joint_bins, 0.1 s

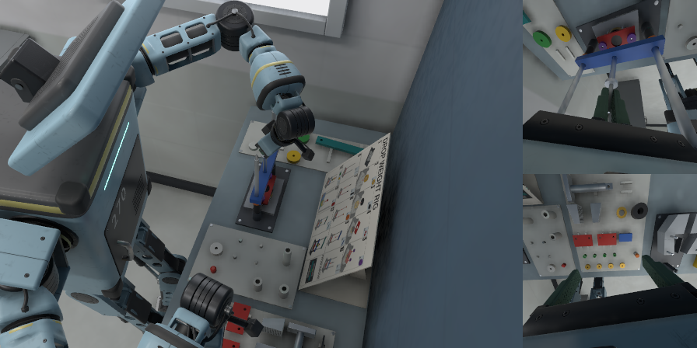R joints 83 62 -76 132 86 -95 68, 320 -260 254, 0 0 -100, 0 -100 0, 110. L joints 105 38 -110 100 104 -101 20, 378 254 242, -36 30 -88, -65 -76 0, 7. Torso joints 519. Base. Camera 432 -503 1182, -5 58 -81, 100 9 1

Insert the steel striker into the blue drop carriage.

128 128 128 128 128 128 128 255 127 128 128 128 127 129 128 0 128 128 128 128
